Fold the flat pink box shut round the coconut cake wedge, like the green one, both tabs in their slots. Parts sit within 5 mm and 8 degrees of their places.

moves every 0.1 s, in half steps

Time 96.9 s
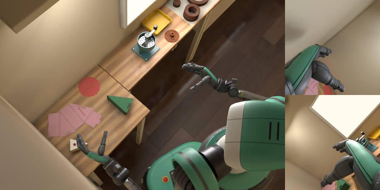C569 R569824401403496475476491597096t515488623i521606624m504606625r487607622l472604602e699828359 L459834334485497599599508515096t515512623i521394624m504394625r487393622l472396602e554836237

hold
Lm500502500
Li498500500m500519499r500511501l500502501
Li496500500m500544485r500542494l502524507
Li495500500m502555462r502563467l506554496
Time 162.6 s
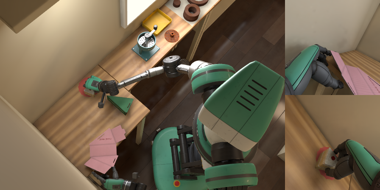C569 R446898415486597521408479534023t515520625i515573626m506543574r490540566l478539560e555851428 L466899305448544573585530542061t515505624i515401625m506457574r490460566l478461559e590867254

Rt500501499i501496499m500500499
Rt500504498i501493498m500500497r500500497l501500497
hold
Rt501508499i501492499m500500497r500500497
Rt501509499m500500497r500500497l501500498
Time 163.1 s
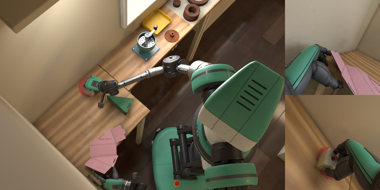C569 R446898415486597521408480534023t515520624i515572625m506544571r490540563l479539557e555851428 L466899305448544573585530542061t515505624i515401625m506457574r490460566l478461559e590867254

Rm500500497r500500497l500500498
Rm500500497r500500497l500500498
Rm500500497r500501497l500500498
R500496500
R501478496500498500500t501507499m500500497l500501498
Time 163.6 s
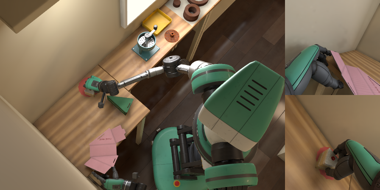C569 R446898415486597521408480534022t515521624i515571625m506544567r490540559l479539554e555851428 L466899305448544573585530542061t515505624i515401625m506457574r490460566l478461559e590867254

R504456490500492500500
R511446475500476500500m500501498r500501499l500501499
R518452456500460500500
R521468445500446500500
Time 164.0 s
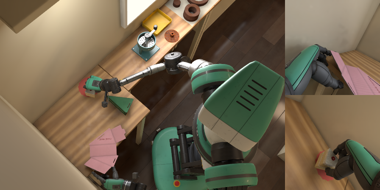C569 R447889410483597518404479520022t516521624i515571625m506544564r490541558l478541552e557849433 L466899305448544573585530542061t515505624i515401625m506457574r490460566l478461559e590867254

R521484442500438500500e518470544
R523496441500434500500
R523498438499434499500
R524500436499436499500
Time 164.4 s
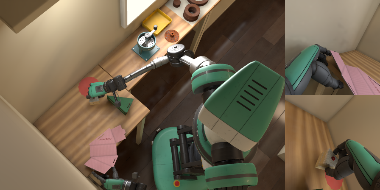C569 R452887397477597510405480476022t516521624i516570625m506545564r490541558l478541552e560843441 L466899305448544573585530542061t515505624i515401625m506457574r490460566l478461559e590867254

R524498436497436500500
R524500436497434500500
R521498436499434501500
R520498438500434500500
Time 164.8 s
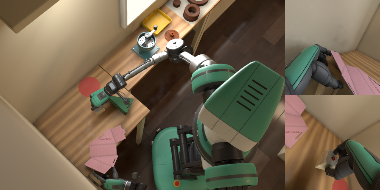C569 R457887384475597498425480437021t516521624i516570625m506545564r490541558l478541552e557837444 L466899305448544573585530542061t515505624i515401625m506457574r490460566l478461559e590867254

R520500438499434499500
R521500436497434500500
R521498436497434500500
R521498434500436500500
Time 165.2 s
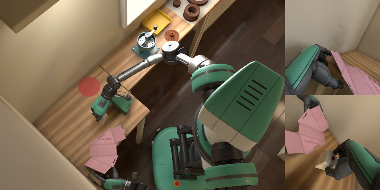C569 R461887371479597487462479410021t516521624i516570625m506545564r490541558l478541552e551837439 L466899305448544573585530542061t515505624i515401625m506457574r490460566l478461559e590867254

R520498435500436500500
R520500435500434500500
R520500438500434500500
R518504442500438500500
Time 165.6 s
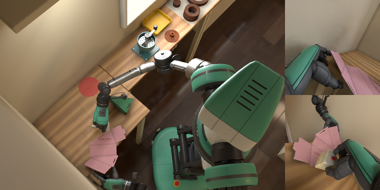C569 R466887357487597479506479402021t516521624i516570625m506545564r490541558l478541552e541840427 L466899305448544573585530542061t515505624i515401625m506457574r490460566l478461559e590867254

R516510448500444500500t500507499i500493499r499501499l500501500
R514526455500456500500
R511538463500468500500
R507528479501482499500
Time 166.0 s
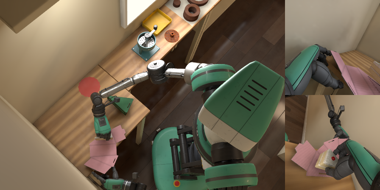C569 R469892347495597475537479410021t516521624i515569625m506545564r490542557l478541552e533840413 L466899305448544573585530542061t515505624i515401625m506457574r490460566l478461559e590867254

R501510493
hold
hold
hold
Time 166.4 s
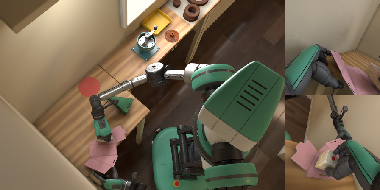C569 R469894346496597476540479411020t516521624i515569625m506545564r490542557l478542552e532840411 L466899305448544573585530542061t515505624i515401625m506457574r490460566l478461559e590867254

hold
R500508500
R499518501
R499520501
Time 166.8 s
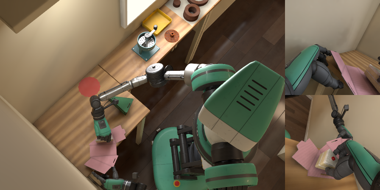C569 R469896346496597476540479411020t516522624i515569625m506545564r490542557l478542552e532840410 L466899305448544573585530542061t515505624i515401625m506457574r490460566l478461559e590867254

R499514501
hold
hold
hold
R501500499t500504500i500497500
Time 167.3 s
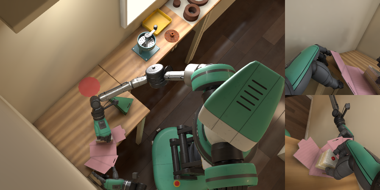C569 R469897346496597476540479411020t516522624i515569625m506545564r490542557l478542552e532840410 L466899305448544573585530542061t515505624i515401625m506457574r490460566l478461559e590867254

Rt500499500i500499500
Ri500501500
Rt500498500i500502500
Rt500498500i500503500
Rt500497500i500503500
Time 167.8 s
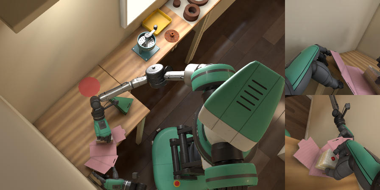C569 R469898346496597476540479411024t515519624i515572626m506545564r490542557l478542552e532840410 L466899305448544573585530542061t515505624i515401625m506457574r490460566l478461559e590867254

Rt500494500i500507500m500499504r500498502l500500502
Rm500500506r500499504l501498505
Rt500498500m500500506
Rm500500506r500500502l500500503
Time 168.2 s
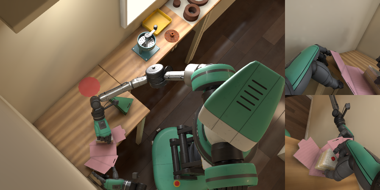C569 R469898346496597476540479411032t515514624i515578626m506544570r490541561l478540556e532840410 L466899305448544573585530542061t515505624i515401625m506457574r490460566l478461559e590867254

Rr500500502l500500502
Rr500500502
Rm500500501
Rm500500501r500500502l501500501
Rr500500502
R501486501l501499501
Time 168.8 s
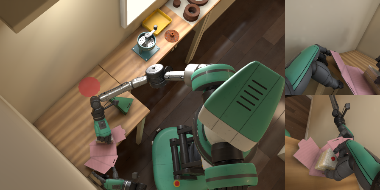C569 R469898346496597476540479411032t515514624i515578626m506544574r490541564l479540559e532840410 L466899305448544573585530542061t515505624i515401625m506457574r490460566l478461559e590867254

R500460503500502500500r500500502
R503446506499516493500r500499501
R506452511499540482500e524500555
R510468516497562472500e537506568
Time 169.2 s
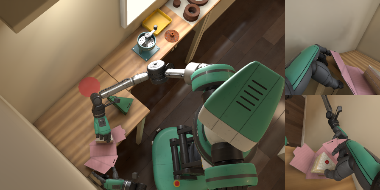C569 R469889347498597476527477406032t515514624i515578626m506544574r490540566l479539560e535840416 L466899305448544573585530542061t515505624i515401625m506457574r490460566l478461559e590867254

R513478518497572469500
R513486518497576466500
R513492518496580465500
R513496518496582462500
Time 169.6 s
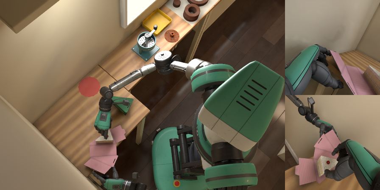C569 R472886351507596473470476408032t515514624i515578626m506544574r490540566l479539559e544841430 L466899305448544573585530542061t515505624i515401625m506457574r490460566l478461559e590867254

R514496520496582462500
R513496521496582462500
R513498521497584463500
R514498520497584463500
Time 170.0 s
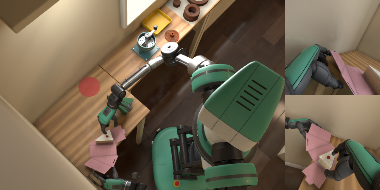C569 R475885355514593465419490442032t515514624i515578626m506544574r490540566l479539559e552838440 L466899305448544573585530542061t515505624i515401625m506457574r490460566l478461559e590867254

R514498517496584462500
R513500518496582462500
R510502516497582463500
R510508516497578466500
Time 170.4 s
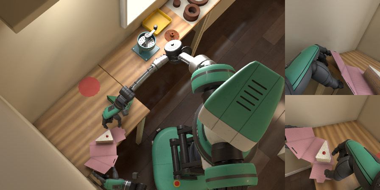C569 R478885358513588454401513496032t515514624i515578626m506544574r490540566l479539559e556839442 L466899305448544573585530542061t515505624i515401625m506457574r490460566l478461559e590867254

R511520514499568470500
R510538507499546479500
R504554496500522489500
R500562489e499518482
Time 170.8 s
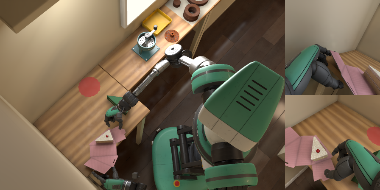C569 R479892360510585449408528529032t515514624i515578626m506544574r490540566l479539559e557844439 L466899305448544573585530542061t515505624i515401625m506457574r490460566l478461559e590867254

R499554484
R499542487 L496502507
R501532493 L489504520501502501500
R500520500 L486502525
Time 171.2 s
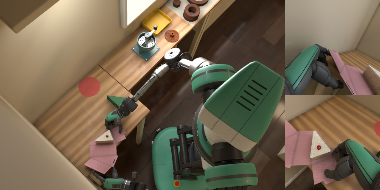C569 R479901357510586449408528529031t515514624i515577625m506544574r490540566l479539559e557847436 L465899307448543574585531542061t515505624i515401625m506457574r490460566l478461559e588867255

R501514501500500500500i500502500 L490494518
Ri500504500 L494484514499502499500
R504512499 L496470516497504494500
Ri499506500 L494464520496508493500
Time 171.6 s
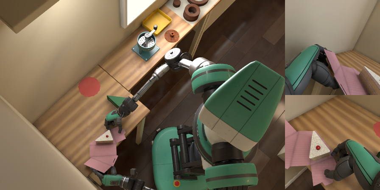C569 R478901358508586449408526529030t515514624i516575625m506544574r490540566l479539559e558847436 L464896310450544574586530540061t515505624i515401625m506457574r490460566l478461559e587868257

Ri499507501 L492462525496510493500e480490480
Ri499508501 L492466528499508490500
Ri498508501 L493472527506504483500
Ri498509501 L493482527513500476500t502500501
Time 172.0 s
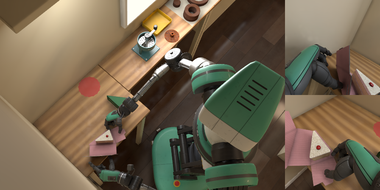C569 R479901357508586449408526529030t515514624i516575625m506544574r490540566l479539559e558847436 L463890316457548577590523536061t513505624i515401625m506457574r490460566l478461559e583866255

Ri498510501 L493488527517496472500t503500501
L494494528521494467500
Ri499511501 L497500528521492467500t503500500
L497502523517494475500t503501500
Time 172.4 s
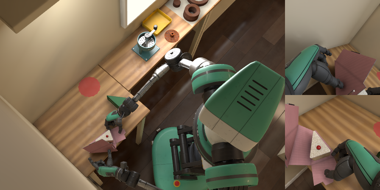C569 R479901357508586449408526529030t515514624i515576625m506544574r490540566l479539559e558847436 L463888321465545582592498540061t515505625i515401625m506457574r490460566l478461559e581867260

Ri499511500 L497502511508496486500
Ri499512500
Lt501500499
Ri499513500
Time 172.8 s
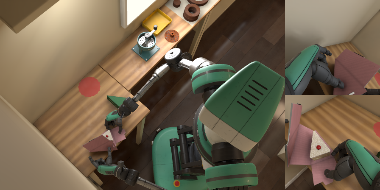C569 R479901357508586449408526529031t515514624i515576625m506544574r490540566l479539559e558847436 L463888323466544583591491542062t516506625i515401625m506457574r490460566l478461559e580868262

Lt500500499
Ri498513500
Ri498513500 L496504501t499500500
Ri498514500
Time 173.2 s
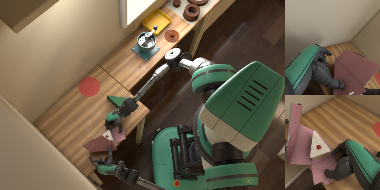C569 R479901357508586449408526529031t515514624i515577625m506544574r490540566l479539559e558847436 L463888323466544583591491542062t516506624i515401625m506457574r490460566l478461559e580868262

hold
hold
Ri499515500 L496506516510496484500t499499501
L496510530518494470500
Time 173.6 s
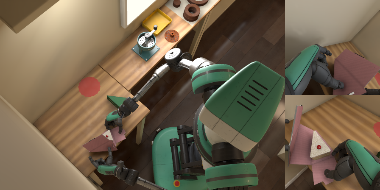C569 R479901357508586449408526529031t515515624i515577625m506544574r490540566l479539559e558847436 L463888323467544584590487542062t516506624i515401625m506457574r490460566l478461559e580868263

L497514537523492463500e480500525
L501518533523492463500e477494508
Ri499515500 L503520528523492463500t499500500e477492503
Ri498516500 L501518524523492466500e477490497
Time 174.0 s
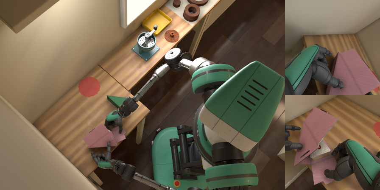C569 R479901357508586449408526529031t515515624i515577625m506544574r490540566l479539559e558847436 L463891330473537589580458542061t515505625i515401625m506457574r490460566l478461559e575867266

L501514516514494477500e484494496
Lt499500499
hold
Ri499516500
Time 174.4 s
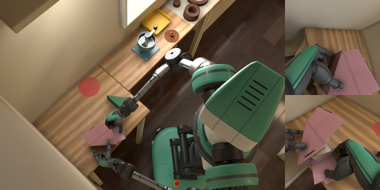C569 R479901357508586449408526529031t515515624i515578625m506544574r490540566l479539559e558847436 L464892332474534591575447541061t516505624i515401625m506457574r490460566l478461559e573867266

L496500499497500503500
L493494490490504516500
Ri499517500 L492488480482506530500
L492486475475508537500
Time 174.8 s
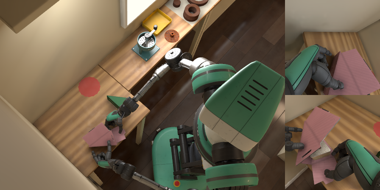C569 R479901357508586449408526529031t515514624i515578626m506544574r490540566l479539559e558847436 L463891330473537589580458542062t516506624i515401625m506457574r490460566l478461559e574866264

L493486473473508538500t498499501
L493492470475508537500t498498501
L496498473480506531500
L497506494496500507500t497498500
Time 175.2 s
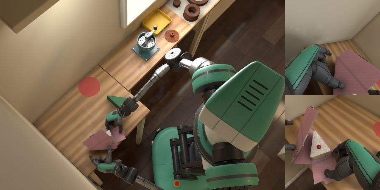C569 R479901357508586449408526529031t515514624i515578626m506544574r490540566l479539559e558847436 L462889324467544584590486542062t515506624i515401625m506457574r490460566l478461559e577866258

Ri499517498 L497512520513494482500t498498500
L497516531523492466500
Ri498515498 L500520531524490462500e486502525
L500520528524490462500
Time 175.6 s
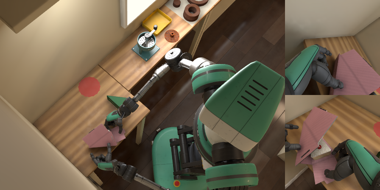C569 R479901357508586449408526529032t515514624i515580625m506544574r490540566l479539559e558847436 L463891329471539588583465543061t515505624i515401625m506457574r490460566l478461559e575867263

L503520525523492466500
Ri498514500 L501512516516494479500
L499506507
Lt499500500
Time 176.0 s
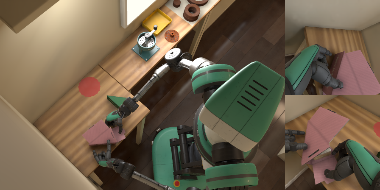C569 R479901357508586449408526529032t515514624i515580625m506544574r490540566l479539559e558847436 L464893332473533590574447541061t514505624i515401625m506457574r490460566l478461559e574867266

hold
Ri498513499
L497502500497502503500
Ri498513500 L496494490489504514500t499500500
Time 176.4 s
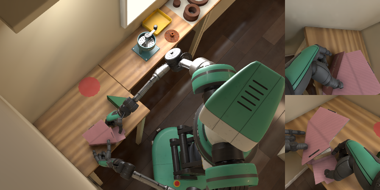C569 R479901357508586449408526529032t515514624i515580625m506544574r490540566l479539559e558847436 L464893332473533590575448541061t515505624i515401625m506457574r490460566l478461559e574867266

L494486480480504528500
Ri498513500 L494484475475506537500
L493486473473508538500
Ri498512499 L493488470475508537500
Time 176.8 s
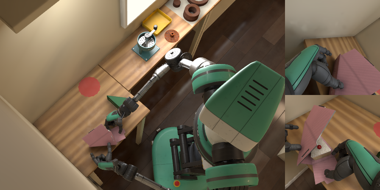C569 R479901357508586449408526529032t515514624i515580626m506544574r490540566l479539559e558847436 L463890327469541586586473544062t515506624i515401625m506457574r490460566l478461559e576867262

L496490473479506530500
L497498494496500507500
L497506520513494482500
Ri498512500 L497512531524492467500
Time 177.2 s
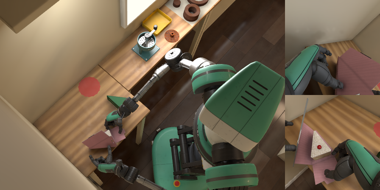C569 R479901357508586449408526529032t515514624i515580625m506544574r490540566l479539559e558847436 L463890326467542584587480544061t514505624i515401625m506457574r490460566l478461559e577867261

Ri498511500 L500518531525490463500
L503520528525490463500t501500500
L503520525523492466500e487500521
L500514514514494477500
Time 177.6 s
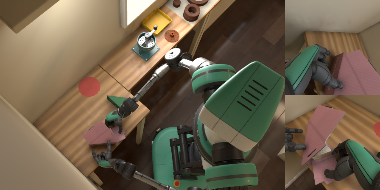C569 R479901357508586449408526529032t515514624i515579625m506544574r490540566l479539559e558847436 L463893332471534589576451543061t514505624i515401625m506457574r490460566l478461559e575867267

hold
Ri498511500 Lt501500500
hold
L499502501
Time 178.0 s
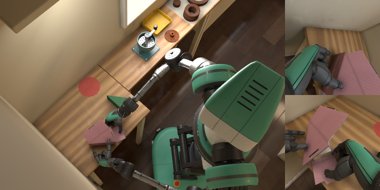C569 R479901357508586449408526529032t515514624i515579625m506544574r490540566l479539559e558847436 L464893332471533590573447543062t515506624i515401625m506457574r490460566l478461559e575867267

Ri498510500 L501504504496494501500
L503504506493490501500e510506510
L501504504493492501500
hold
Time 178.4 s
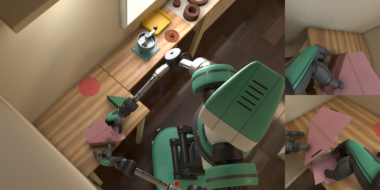C569 R479901357508586449408526529032t515514624i515579625m506544574r490540566l479539559e558847436 L464894333467536587572450548062t517506624i515401625m506457574r490460566l478461559e576868269

Lt498498501
hold
Lt497498501
L497500503501502499500
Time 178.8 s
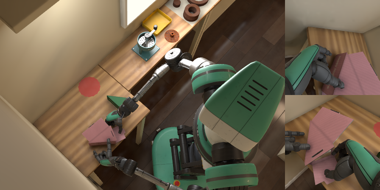C569 R479901357508586449408526529032t515514624i515579625m506544574r490540566l479539559e558847436 L464894333467536587572450548062t517506625i515401625m506457574r490460566l478461559e576868269

Ri498510500 L494498503504504499500t496498500
L493496501504506499500
L494496500504508499500t497499499
L496496501
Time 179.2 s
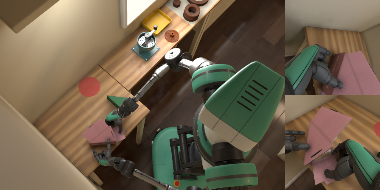C569 R479901357508586449408526529032t515514624i515579625m506544574r490540566l479539559e558847436 L464893333471534589573448544060t513504625i515401625m506457574r490460566l478461559e574867267

Lt500500499
Lt501501499
hold
Ri498509500 Lt501501500
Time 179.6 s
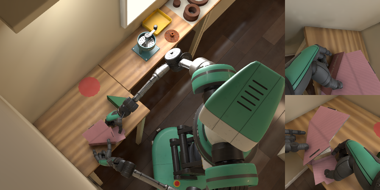C569 R479901357508586449408526529032t515514624i515579625m506544574r490540566l479539559e558847436 L464893333472534590573447543061t514505624i515401625m506457574r490460566l478461559e574867267

hold
Lt501501501
hold
L497500503t501500500
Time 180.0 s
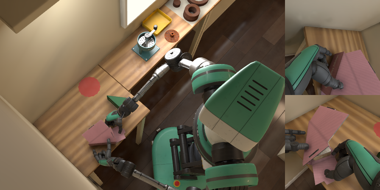C569 R479901357508586449408526529032t515514624i515579625m506544574r490540566l479539559e558847436 L464893333472534590573447543062t514506624i515401625m506457574r490460566l478461559e574867267

L497498506
L497496506
L497496503t501500500
hold
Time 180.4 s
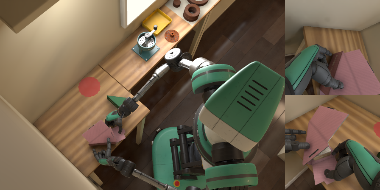C569 R479901357508586449408526529032t515514624i515579625m506544574r490540566l479539559e558847436 L464892334472534590573447543062t515506624i515401625m506457574r490460566l478461559e574867267

hold
hold
L497504503
L497506506t500499501
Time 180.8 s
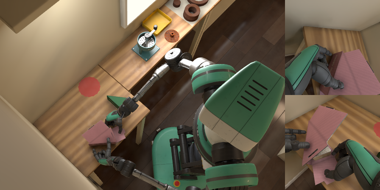C569 R479901357508586449408526529032t515514624i515579625m506544574r490540566l479539559e558847436 L463892334472534590573447543062t516506624i515401625m506457574r490460566l478461559e573867267

L499506507e496496496
L499506507e493496490
L497506506t499499500e493494490
L497508506t498499500e494496492
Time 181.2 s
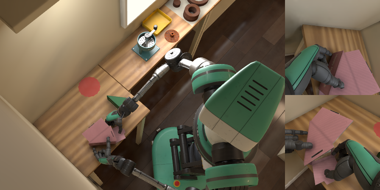C569 R479901357508586449408526529032t515514624i515579625m506544574r490540566l479539559e558847436 L463893335471534590573447543062t517506625i515401625m506457574r490460566l478461559e572866266

Le497498494
hold
L499502501
Lt497498500
